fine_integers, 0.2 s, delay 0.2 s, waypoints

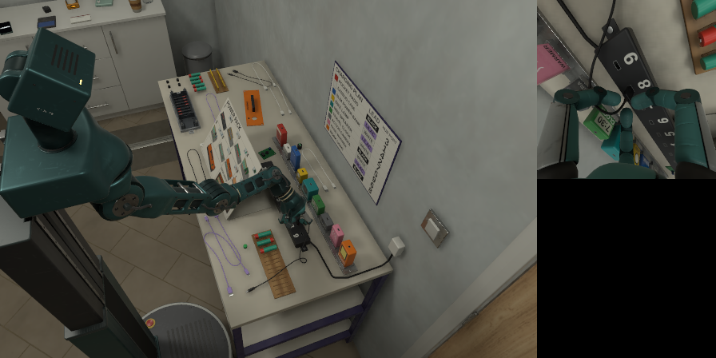R 615 131 62, 24 -4 -97, -50 85 -16, 18, tips 0 -18 136, 14 8 130, -15 8 136. Base. Camera 226 -608 1298, 22 60 -77, 95 -33 1
61478,13089,6174,-7821,28043,-1474,1763,0,-1801,13646,1426,823,13043,-1461,843,13625,0,0,0

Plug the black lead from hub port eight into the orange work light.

61215,13025,6847,-7794,28062,-1286,1855,0,-1701,13646,1526,923,13643,-1561,843,13625,24,0,5
